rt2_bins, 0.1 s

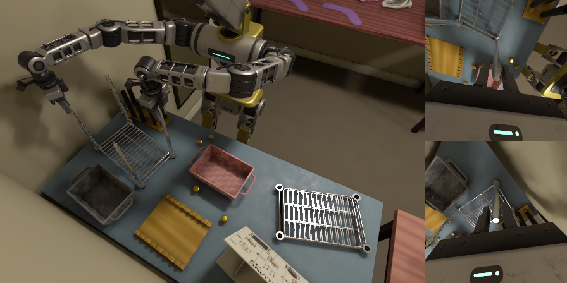R 556 -447 310, 0 0 -100, -50 -87 0, 27. L 415 -101 311, 0 0 -100, -100 -4 0, 27. Base. Camera 832 372 986, -49 -29 -82, -48 88 -2

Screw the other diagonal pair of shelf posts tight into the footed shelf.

0 128 128 128 128 128 171 192 128 128 128 128 128 171 192 128 128 128
